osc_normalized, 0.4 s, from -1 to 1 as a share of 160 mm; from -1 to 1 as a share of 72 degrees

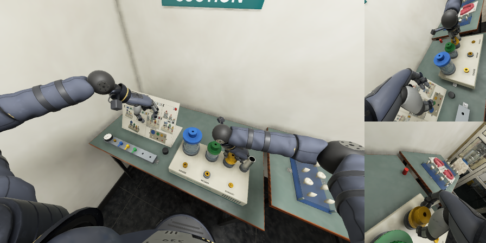R 462 -181 908, 0 0 -100, 14 -99 0, 53, tips 13 12 124, 24 81 125, 6 81 125, -10 41 62, -22 40 56. L 480 240 1081, 0 0 -100, -64 77 0, 34, tips 15 -22 125, 24 -71 125, 7 -71 126, -10 -41 65, -21 -39 60. Base. Camera 128 15 1471, 67 13 -73, 19 -98 0

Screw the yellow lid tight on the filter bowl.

[-0.002, 0.001, 0.018, 0.002, -0.007, 0.007, -0.08, 0.006, 0.004, -0.002, -0.008, -0.002, 0.001, 0.000, 0.000, 0.000, 0.000, 0.003, 0.014, -0.001, 0.001, 0.007, 0.000, 0.000, 0.000, 0.000, 0.000, 0.000, 0.30, 0.000, 0.000, 0.000, 0.000, 0.000, 0.000, 0.000, 0.000, 0.000, 0.000, 0.000, 0.000, 0.000, 0.000, 0.000, 0.000, 0.000, 0.000]
